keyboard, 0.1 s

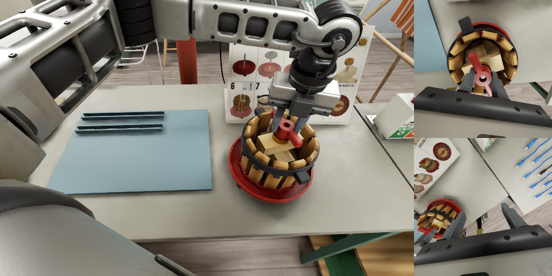R 471 219 275, 0 100 0, 90 0 -44, 80. L 174 336 295, 0 100 0, 96 0 -28, 33. Base. Head 26 52. Camera 520, 0 78 62, 100 0 0

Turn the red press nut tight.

L> e3 x32
